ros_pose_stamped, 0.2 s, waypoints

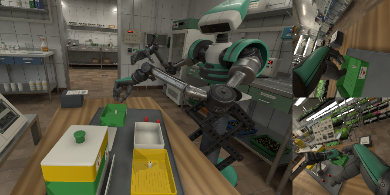R 504 -70 276, -3 88 -48, 100 6 4, 96, tips 15 -12 123, 21 106 124, 4 106 125, -13 107 122, -28 104 102. L 648 94 98, 38 17 -91, -66 74 -14, 18, tips 15 -30 124, 24 -63 125, 6 -64 125, -10 -40 66, -21 -39 59. Camera 670 856 388, -20 -92 -34, -98 19 6
right_pose: {position: {x: 0.5039, y: -0.0701, z: 0.2762}, orientation: {x: -0.583, y: -0.633, z: -0.363, w: 0.357}}
right_gripper: {position: 0.0960}
right_thumb: {thumb_x: 0.0149, thumb_y: -0.0120, thumb_z: 0.1231}
right_index: {index_x: 0.0211, index_y: 0.1056, index_z: 0.1242}
right_middle: {middle_x: 0.0039, middle_y: 0.1063, middle_z: 0.1253}
right_ring: {ring_x: -0.0126, ring_y: 0.1067, ring_z: 0.1216}
right_little: {little_x: -0.0281, little_y: 0.1044, little_z: 0.1022}
left_pose: {position: {x: 0.6479, y: 0.0944, z: 0.0977}, orientation: {x: -0.363, y: 0.908, z: 0.007, w: 0.210}}
left_gripper: {position: 0.0182}
left_thumb: {thumb_x: 0.0151, thumb_y: -0.0301, thumb_z: 0.1240}
left_index: {index_x: 0.0237, index_y: -0.0629, index_z: 0.1255}
left_middle: {middle_x: 0.0065, middle_y: -0.0637, middle_z: 0.1250}
left_ring: {ring_x: -0.0099, ring_y: -0.0401, ring_z: 0.0658}
left_little: {little_x: -0.0210, little_y: -0.0386, little_z: 0.0594}

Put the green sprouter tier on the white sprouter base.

right_pose: {position: {x: 0.5040, y: -0.0702, z: 0.2762}, orientation: {x: -0.583, y: -0.633, z: -0.363, w: 0.357}}
left_pose: {position: {x: 0.6501, y: 0.0870, z: 0.0973}, orientation: {x: -0.280, y: 0.936, z: 0.016, w: 0.211}}
left_gripper: {position: 0.0178}
left_thumb: {thumb_x: 0.0152, thumb_y: -0.0300, thumb_z: 0.1240}
left_index: {index_x: 0.0236, index_y: -0.0630, index_z: 0.1251}
left_ring: {ring_x: -0.0101, ring_y: -0.0405, ring_z: 0.0661}
left_little: {little_x: -0.0207, little_y: -0.0386, little_z: 0.0594}
